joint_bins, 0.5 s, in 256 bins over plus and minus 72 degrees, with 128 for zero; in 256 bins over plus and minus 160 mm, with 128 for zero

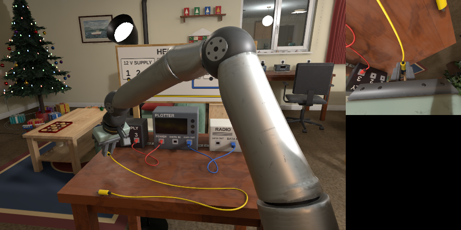R joints 59 29 30 94 -26 34 20, 548 -389 76, 39 -29 -87, 61 79 0, 13. Torso joints 341. Base. Camera 202 273 425, 15 -94 -30, -99 -15 -3

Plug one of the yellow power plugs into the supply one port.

99 149 97 85 120 158 183 0 128 128 128 128
